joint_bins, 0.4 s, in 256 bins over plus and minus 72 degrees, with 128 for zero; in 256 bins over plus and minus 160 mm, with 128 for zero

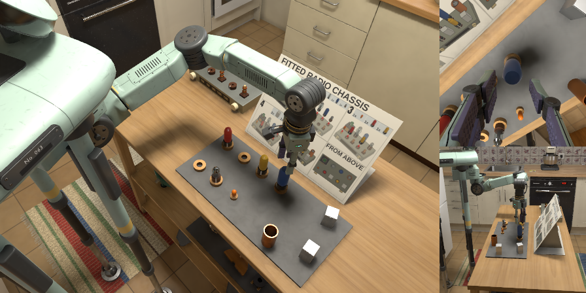R joints 25 106 86 87 74 95 128, 415 -518 154, 0 0 -100, -88 -48 0, 46. Torso joints 618. Base. Camera -177 -581 908, 57 27 -77, 42 -91 0

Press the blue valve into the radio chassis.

127 123 132 132 133 123 126 97 128 128 128 128
